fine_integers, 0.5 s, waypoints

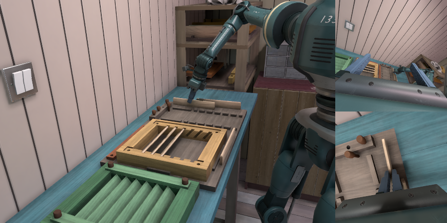R 332 -516 56, 26 -20 -94, -62 -78 0, 8. L 284 101 574, 59 -78 -18, -71 -62 35, 110. Base. Camera 713 720 529, -19 -90 -38, -97 22 -4
33153,-51607,5553,28285,-9844,4892,754,28372,10068,57416,18848,-5398,13060,11000,0,0,0

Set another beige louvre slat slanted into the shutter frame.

33464,-50730,10795,28322,-9343,5061,0,28373,10069,57418,18847,-5398,13060,11000,5,2,2
